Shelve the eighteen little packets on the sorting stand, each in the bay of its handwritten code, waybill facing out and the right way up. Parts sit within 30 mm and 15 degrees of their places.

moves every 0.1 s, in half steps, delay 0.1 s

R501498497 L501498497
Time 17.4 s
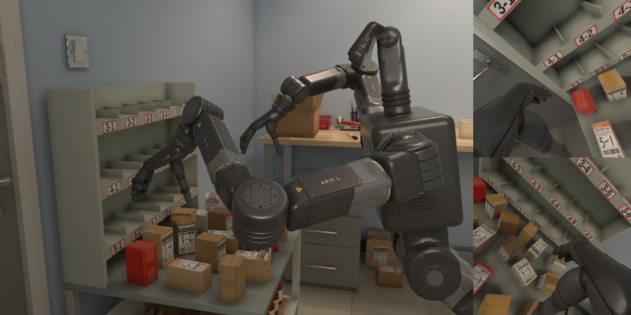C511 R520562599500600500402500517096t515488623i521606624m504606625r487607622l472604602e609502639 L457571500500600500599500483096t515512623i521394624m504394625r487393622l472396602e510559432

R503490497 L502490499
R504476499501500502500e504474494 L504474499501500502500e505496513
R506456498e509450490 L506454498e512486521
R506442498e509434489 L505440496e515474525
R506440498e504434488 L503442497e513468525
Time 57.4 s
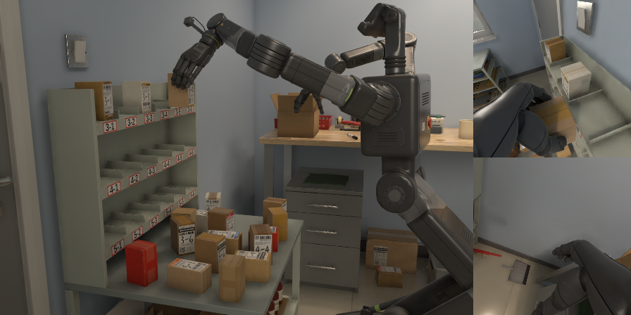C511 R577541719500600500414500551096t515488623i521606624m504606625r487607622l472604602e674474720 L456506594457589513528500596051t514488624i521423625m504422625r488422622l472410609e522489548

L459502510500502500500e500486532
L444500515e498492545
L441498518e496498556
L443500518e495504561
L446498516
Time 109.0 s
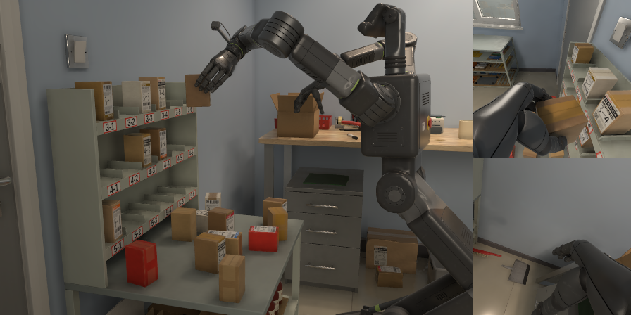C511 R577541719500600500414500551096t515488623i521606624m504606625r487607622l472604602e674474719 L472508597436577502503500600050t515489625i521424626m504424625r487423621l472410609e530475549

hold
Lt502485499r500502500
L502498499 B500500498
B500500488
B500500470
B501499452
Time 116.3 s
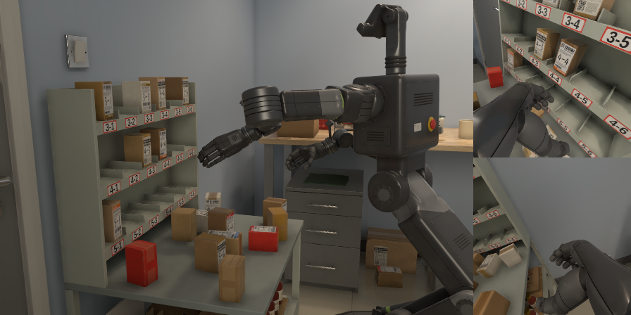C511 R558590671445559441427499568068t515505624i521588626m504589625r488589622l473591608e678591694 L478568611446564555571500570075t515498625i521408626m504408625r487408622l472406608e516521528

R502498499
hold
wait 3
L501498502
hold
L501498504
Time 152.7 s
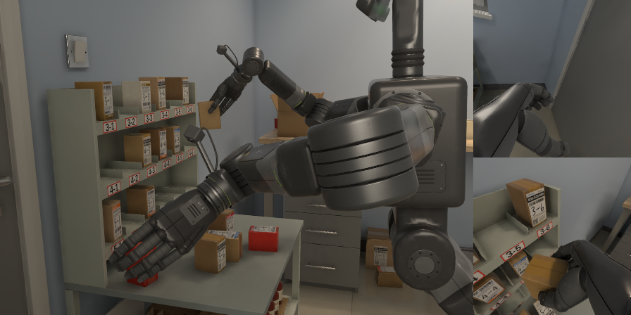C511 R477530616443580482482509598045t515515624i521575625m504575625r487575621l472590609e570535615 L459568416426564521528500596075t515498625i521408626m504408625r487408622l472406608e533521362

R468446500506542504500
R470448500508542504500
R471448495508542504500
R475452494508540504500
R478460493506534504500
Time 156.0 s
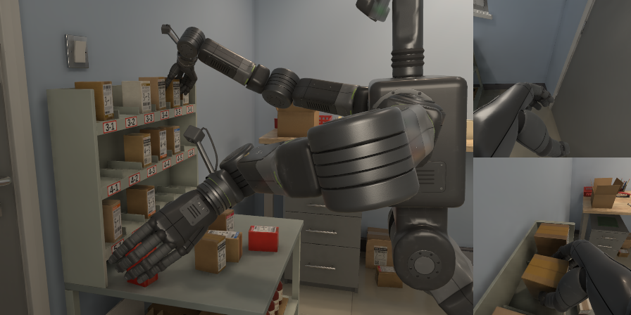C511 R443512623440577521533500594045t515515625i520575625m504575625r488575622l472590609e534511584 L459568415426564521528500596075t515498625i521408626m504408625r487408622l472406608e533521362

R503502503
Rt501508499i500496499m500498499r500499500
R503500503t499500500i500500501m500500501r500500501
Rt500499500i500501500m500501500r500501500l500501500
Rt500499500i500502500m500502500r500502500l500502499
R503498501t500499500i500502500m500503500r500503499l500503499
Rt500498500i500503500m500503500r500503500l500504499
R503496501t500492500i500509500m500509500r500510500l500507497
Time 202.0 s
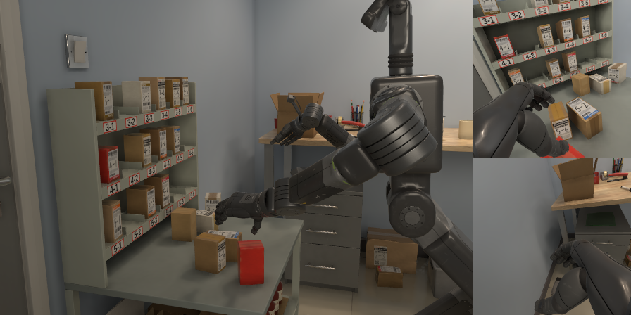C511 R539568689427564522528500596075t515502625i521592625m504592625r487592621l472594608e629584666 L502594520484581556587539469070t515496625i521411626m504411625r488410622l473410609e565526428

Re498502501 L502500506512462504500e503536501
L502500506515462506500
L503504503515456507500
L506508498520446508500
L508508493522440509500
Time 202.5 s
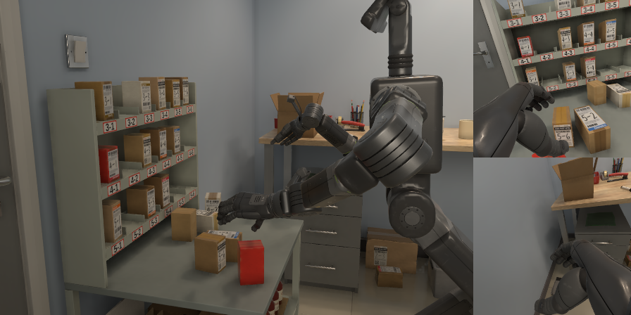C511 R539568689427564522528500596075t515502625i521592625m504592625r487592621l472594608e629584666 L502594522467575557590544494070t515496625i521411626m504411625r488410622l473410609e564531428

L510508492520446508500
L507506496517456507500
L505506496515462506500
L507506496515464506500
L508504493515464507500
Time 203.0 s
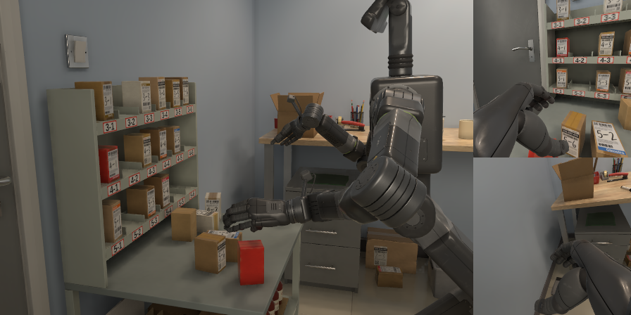C511 R539568689427564522528500596075t515502625i521592625m504592625r487592621l472594608e629584666 L503595520440564549580546538070t515496625i521411626m504411625r488410622l473410609e565550433

L508502491516464505500
L507500489516462505500
L508500487516462505500e506558536
L508500487515462506500e506554536
L507498485516462505500
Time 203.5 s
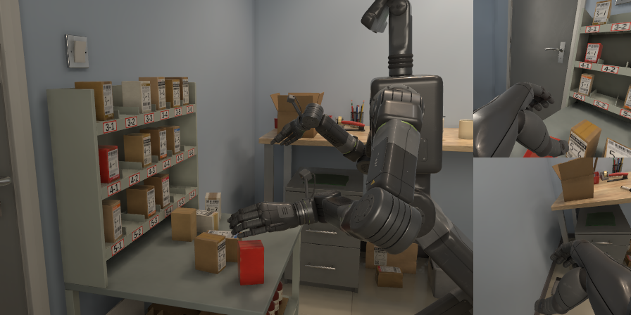C511 R539568689427564522528500596075t515502625i521592625m504592625r487592621l472594608e629584666 L504595516424554535561542567070t515496625i521411626m504411625r488410622l473410609e567566440

L507498483516462503500
L506494481516462503500e529558536
L506492479516462503500e546562541
L507492477518464504500e556564546
L508492474518464504500e557560550
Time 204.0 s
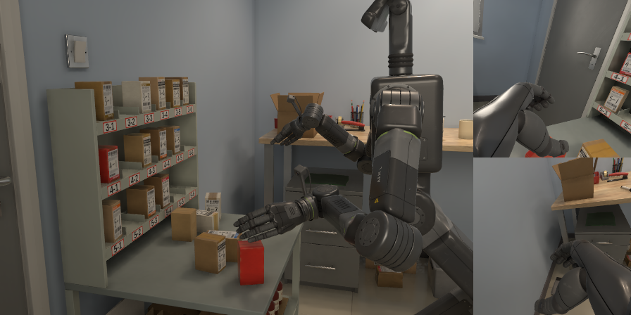C511 R539568689427564522528500596075t515502625i521592625m504592625r487592621l472594608e629584666 L506594511414548516534532588070t515496625i521411626m504411625r488410622l473410609e572579449

L508492474518462502500e557558556
L507488472518462502500e556554563
L507488470518462502500e555550568
L506490468518464502500e552546573
L506488468518464502500e549542581
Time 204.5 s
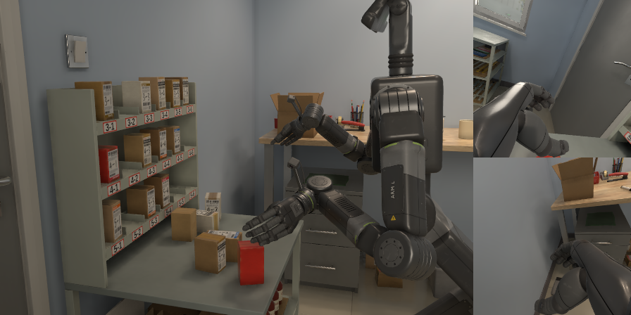C511 R539568689427564522528500596075t515502625i521592625m504592625r487592621l472594608e629584666 L508591503411545495503518598070t515496625i521411626m504411625r488410622l473410609e587593463

L507488466518462502500e542536585
L507486466518462502500e531530584
L506486468515466501500e519524580
L505488473513472502500e511518568
L504492480509478501500e500510544
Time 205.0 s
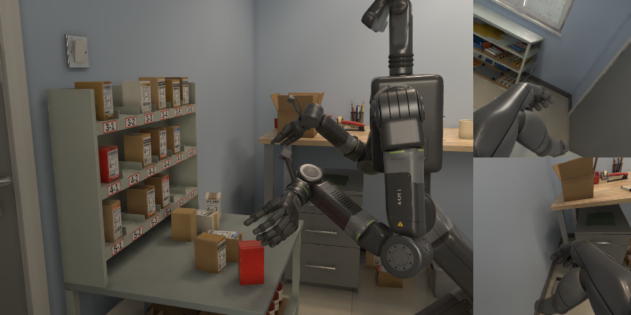C511 R539568689427564522528500596075t515502625i521592625m504592625r487592621l472594608e629584666 L510588494415546474473503596070t515496625i521411626m504411625r488410622l473410609e596602484

L502496487504488501500e497504522
hold
hold
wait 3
L496500499
hold
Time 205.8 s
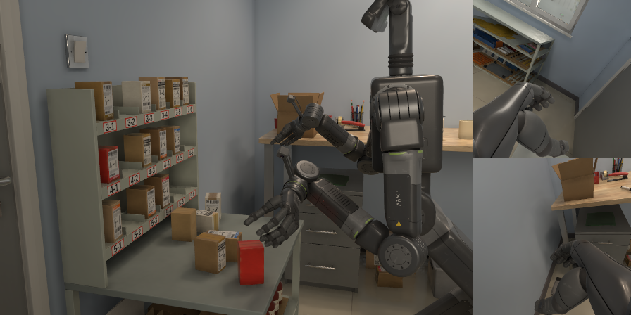C511 R539568689427564522528500596075t515502625i521592625m504592625r487592621l472594608e629584666 L511588492417547470466500594070t515496625i521411626m504411625r488410622l473410609e596603490

hold
hold
B498500498
B491497487
B478493469
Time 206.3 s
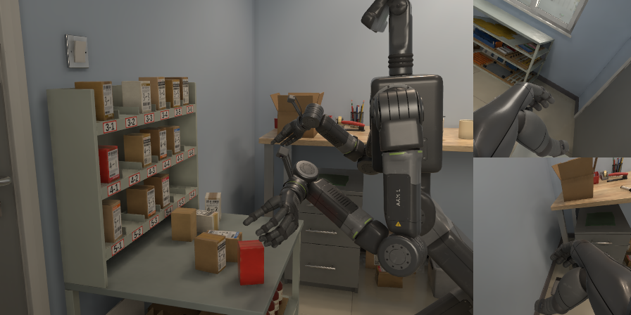C511 R540568689427565522529500596075t515502625i521592625m504592625r487592621l472594608e630584666 L510588492417547470466500594070t515496625i521411626m504411625r488410622l473410609e596603490

B466490450
B458488440
B456487438
B461489446
B472492459
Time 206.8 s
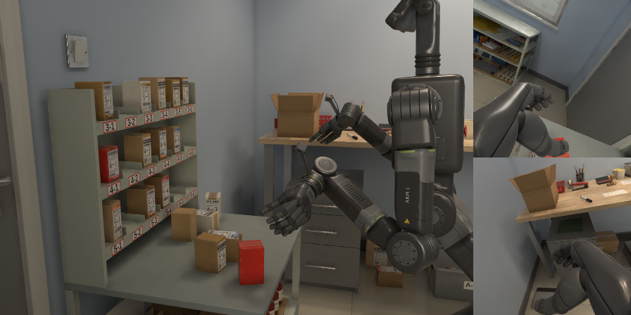C511 R586568700432564535546500589075t515502625i521592625m504592625r487592621l472594608e665584662 L521587512413546486484500599070t515496625i521411626m504411625r488410622l473410609e603603493

B486496478
hold
hold
hold
hold
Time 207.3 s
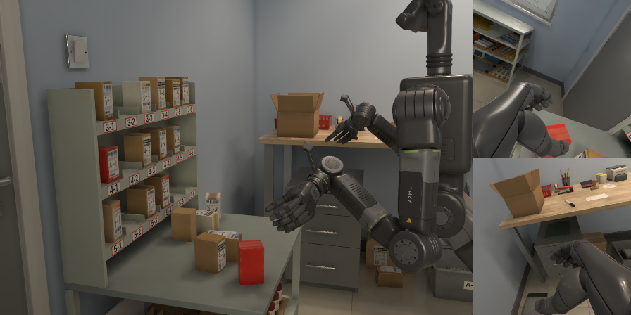C511 R598568702434565539551500586075t515502625i521592625m504592625r487592621l472594608e680584658 L522588517412547491490501599070t515496625i521411626m504411625r488410622l473410609e605603495

hold
hold
hold
hold
L494526500
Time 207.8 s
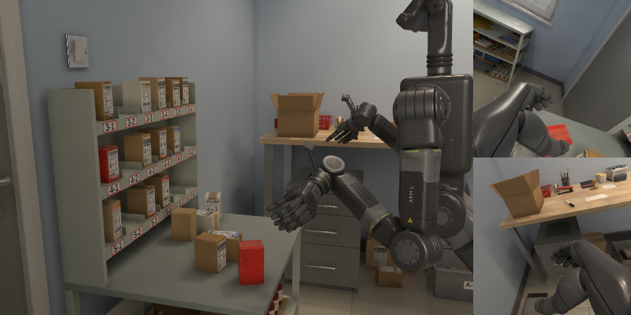C511 R599568702434564539551500586075t515502625i521592625m504592625r487592621l472594608e681584658 L524588517412547491490500599070t515496625i521411626m504411625r488410622l473410609e606603494

L491554499500498500500
L478574497500496500500
L465580495502496499500
L456580494
L456574494e484500497
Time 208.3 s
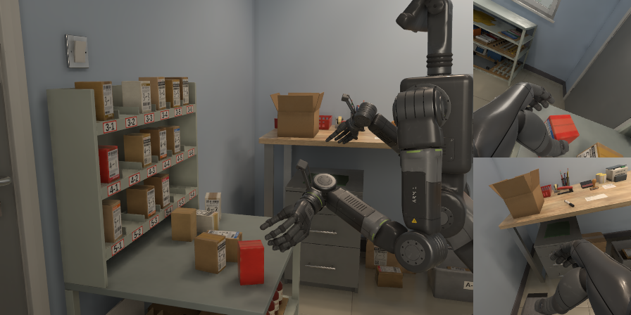C511 R599568702434564539551500586075t515502625i521592625m504592625r487592621l472594608e681584658 L519603517412547489488500599070t515496625i521411626m504411625r488410622l473410609e608603494

L462562494e480500498
L468552494e484500501
L477540495e489500504
L482526498e491500503
L489514499e493500504
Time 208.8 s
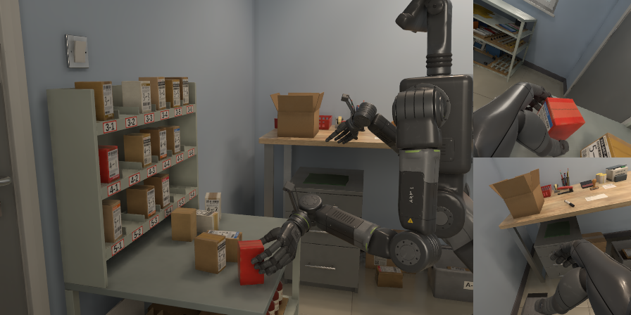C511 R599568702434564539551500586075t515502625i521592625m504592625r487592621l472594608e681584658 L511616516412547489487500599070t515496625i521411626m504411625r488410622l473410609e605603494

Le497500503
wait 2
L499500498500498500500
Lt500498500i500501500m500503500r500502500l500502500
Lt500496500i500503500m500505500r500504500l500504500
Lr500504500l500503500
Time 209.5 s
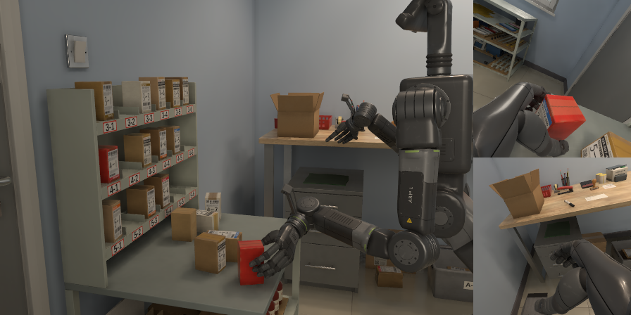C511 R599568702434564539551500586075t515502625i521592625m504592625r487592621l472594608e681584658 L510617516412547489487500599070t515496625i521411626m504411625r488410622l473410609e604603494

Lt500496500i500503500m500505500r500505500l499500499
Lt500496500i500503500m500505500r500504500l499498498
Li500503500m499505500r500505500l499497498
Lt500496500i500503500m499505500r500505500l499493498
Lt500496500i500504500m500505500r500505500
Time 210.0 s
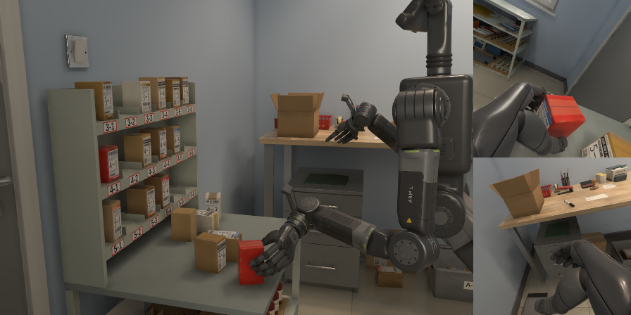C511 R599568702434564539551500586075t515502625i521592625m504592625r487592621l472594608e681584658 L510617516412547488487500599057t515490625i521416626m504420625r488417622l473416610e604603494

Lt500496500i500504500m500505500r500505500
Lt500496500i500504500m500505500r500505500
Lt500501500i500505500m500499500r500505500
Li500506500m500499500r500506500
Li500506500r500500499
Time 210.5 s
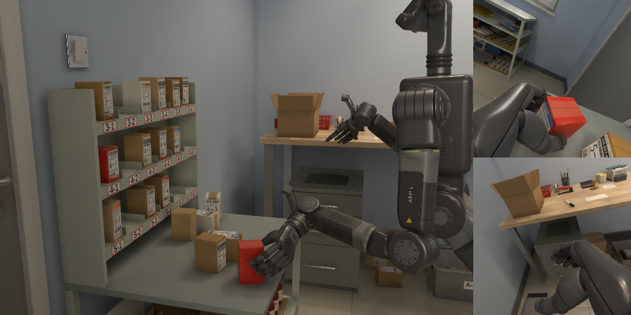C511 R599568702434564539551500586075t515502625i521592625m504592625r487592621l472594608e681584658 L510617516412547488487500599050t515488625i521421626m504424626r488424622l472409609e604603494

Li500506500
Li500507500
Lt500494499i500504499m500502499r500500501l500501500
Lt500488499i499505498m500503499r500501500
Lt501482498i499507498m500504499l500501500
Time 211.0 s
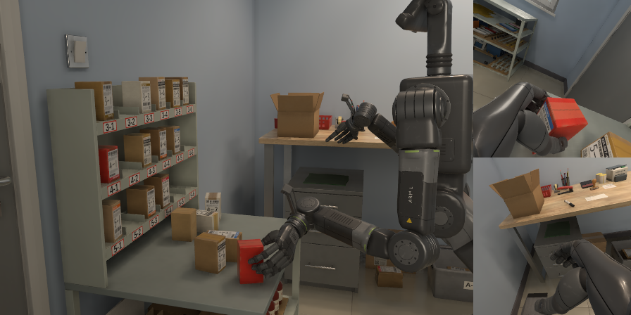C511 R599568702434564539551500586075t515502625i521592625m504592625r487592621l472594608e681584658 L510617516412547488487500599049t515489624i522427626m504424625r488425622l472410609e604603494

L498496501t501485499r500502499l500502501
L496474501500502500500t501485498i500511498m500504499r500502500
L492446503
L483418506500504500500l500499500
L470402510499506498500m500504500l500498499e453496510
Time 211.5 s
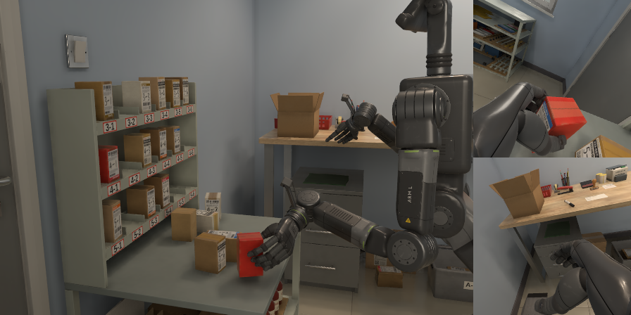C511 R599568702434564539551500586075t515502625i521592625m504592625r487592621l472594608e681584658 L509611516412547489488500599046t515487624i521426626m504425625r488425622l472412610e603603494

L457394517500508500500e434494516
L448394520498508501500e422492525
L443400524498508501500e426492544
L437398526500508500500
L433402527500508500500e424480562
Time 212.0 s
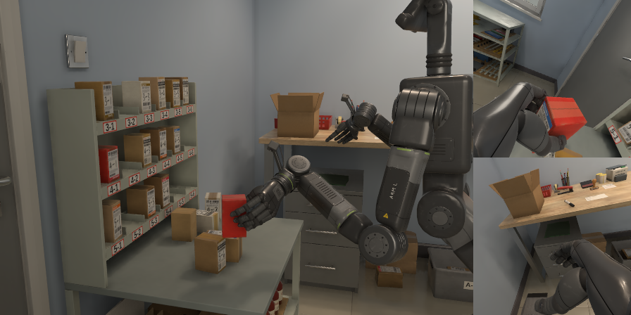C511 R599568702434564539551500586075t515502625i521592625m504592625r487592621l472594608e681584658 L497585521412547495494500600046t515487624i521427626m504426625r488426622l473414610e588602500

L433408527500508500500e422474556
L429408528501510502500
L429408528501510502500
L429406528501510502500
L431406526500510500500
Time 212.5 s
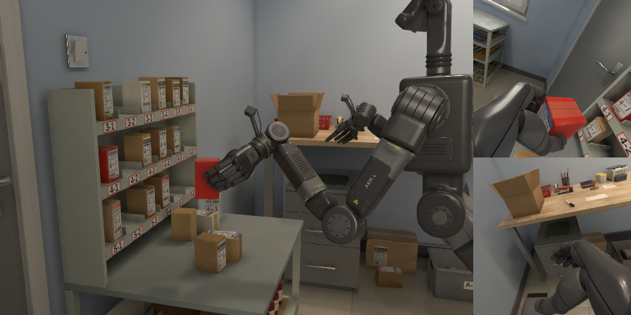C511 R599568702434564539551500586075t515502625i521592625m504592625r487592621l472594608e681584658 L480562529412547502502500600046t515487624i521427626m504426625r488426622l473414610e568595514

L431408526500510500500
L431406526500510500500e426432532
L433404527501510502500e430426530
L434404525501510502500e436422528
L433406525500512500500
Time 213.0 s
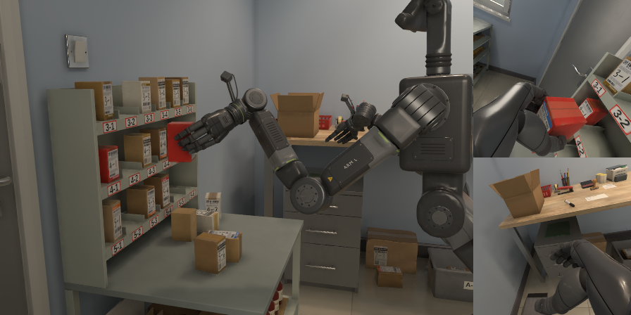C511 R599568702434564539551500586075t515502625i521592625m504592625r487592621l472594608e681584658 L463539536412547509510500599046t515487624i521427626m504426625r488426622l473414610e549578524

L434404523500512500500
L436404522501512502500
L440408523501512502500
L451422519500510500500
L464438512500508500500
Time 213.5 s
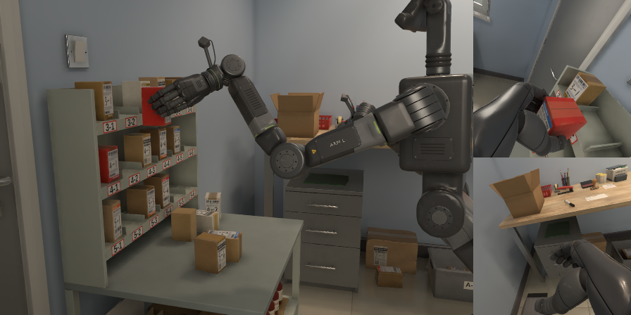C511 R599568702434565539551500586075t515502625i521592625m504592625r487592621l472594608e681584658 L446516543414547517520500598046t515487624i521427626m504426625r488426622l473413610e536557531

L481464506
hold
L499498498
hold
hold
L476500504
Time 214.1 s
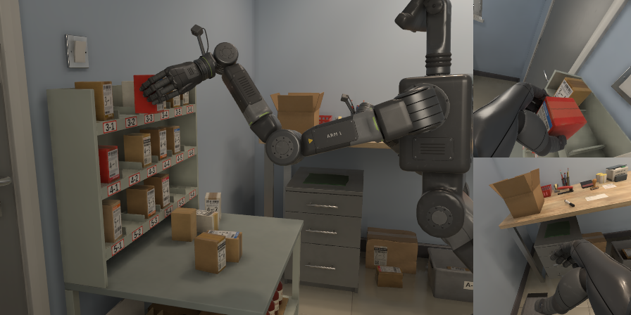C511 R599568702434565539551500586075t515502625i521592625m504592625r487592621l472594608e681584658 L442510544414547520522500597046t515487624i521427626m504426625r488426622l473413610e533548534

L451504511502500499500
L436504516e489454504
L436502518
L441498514
L450498513
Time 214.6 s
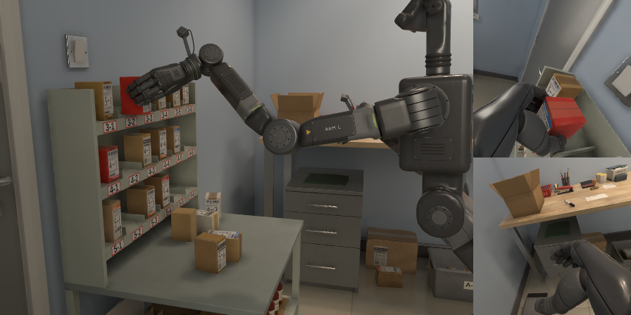C511 R599568702434565539551500586075t515502625i521592625m504592625r487592621l472594608e681584658 L431511547414548520522500597046t515487624i521427626m504426625r488426622l473413610e531540535

L459500510
L469504508
L480508505
L492510501
hold
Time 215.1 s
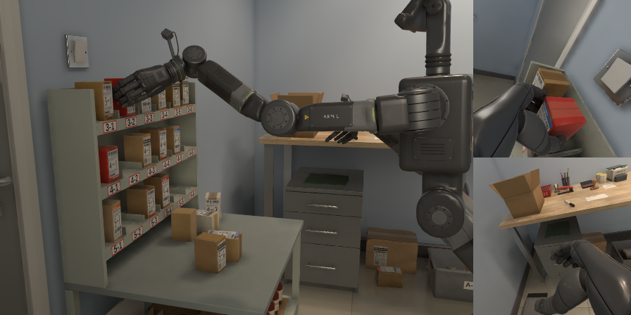C511 R599568702434565539551500586075t515502625i521592625m504592625r487592621l472594608e681584658 L421512550414548520522499597046t515487624i521427626m504426625r488426622l473413610e530529537

hold
L499504498m500504498r500502500
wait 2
Lt500493500i500505500m500502500r500501500l500499500
L501502497t500499500i500500501m500500501r500499500l500501500
Lt500501500i500499500m500499501l500499500
L499500498t500501500i500498499m500498500r500498500l500498499
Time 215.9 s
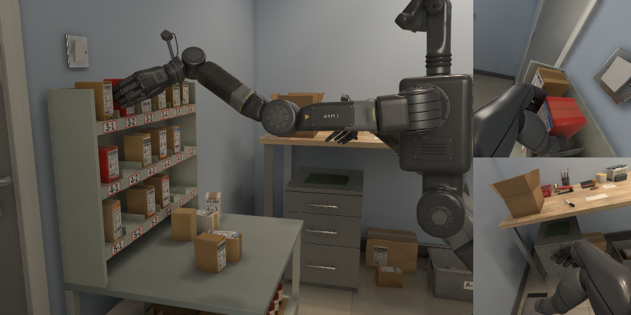C511 R599568702434565539551500586075t515502625i521592625m504592625r487592621l472594608e681584658 L421513550414547520523500597047t515488624i522426626m504426625r488426622l473412610e530529537

Lt500502500i500498499m500498500r500497500l500497499
Lt500502500i500497500m500497500r500497500l500497499
Lt500508500i500489500m500490500r500489500l500492497
L506496498t500512500i499484500m500485500r500485500l500489495
L519498494t499508500m500487500r500487500
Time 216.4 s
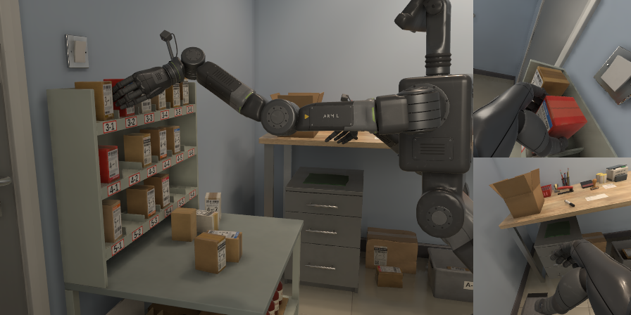C511 R599568702434565539551500586075t515502625i521592625m504592625r487592621l472594608e681584658 L420513550414548520523500597056t516492624i522421626m504421625r488420622l473408608e530529537

L536502488t499502500
L562510483499498498500l499499500
L583518482499496496500t500499500l500502501e514586485
L590542486497496492500l500504502
L584566486496498489500
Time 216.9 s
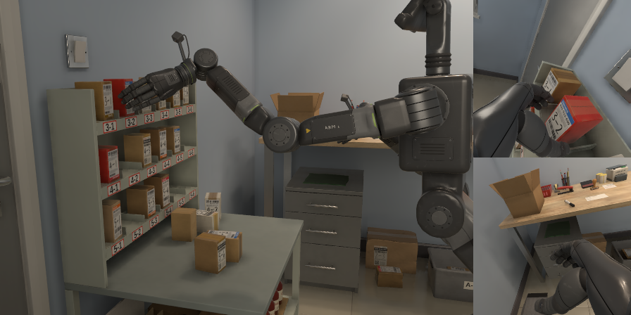C511 R599568702434565539551500586075t515502625i521592625m504592625r487592621l472594608e681584658 L431515548415548519521500598076t515499624i521408625m504408625r488408622l472400604e532542536

L568588487497498486500l500503502
L554600486497498486500l500504502
L548608486497500484500e536578475
L545608484497500484500l500502501e537574473
L543604483497500486500e539568472
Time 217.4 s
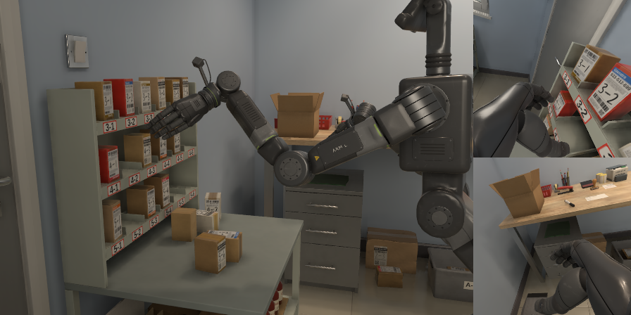C511 R599568702434565539551500586075t515502625i521592625m504592625r487592621l472594608e681584658 L448537545420558516520500598076t515499624i521408625m504408625r488408622l472406607e540564531

L545606483497500486500
L545602483497502486500
L547602484497502486500
L549602483497502486500
L551602483497502486500e555554469
